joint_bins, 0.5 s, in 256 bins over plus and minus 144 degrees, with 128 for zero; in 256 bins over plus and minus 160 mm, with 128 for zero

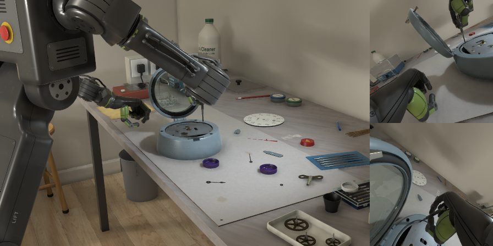R joints 45 28 -66 104 9 -101 91, 502 -153 120, 8 -6 -99, 83 -55 10, 0, tips 18 36 106, 20 54 108, 7 45 62, -10 43 56, -22 42 50. L joints 44 43 -92 103 -17 -37 97, 450 79 26, 22 -29 -93, -91 29 -31, 3, tips 17 -34 107, 18 -60 107, 6 -43 74, -10 -40 66, -21 -39 59. Torso joints 470. Base. Camera -620 -997 554, 73 60 -33, 62 -78 -4

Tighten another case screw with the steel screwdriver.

129 131 128 131 131 134 121 0 128 126 130 128 129 129 128 128 128 128 128 128 128 128 128 128 128 128 128 128 128 128 8 128 128 128 128 128 128 128 128 128 128 128 128 128 128 128 128 128 128 128
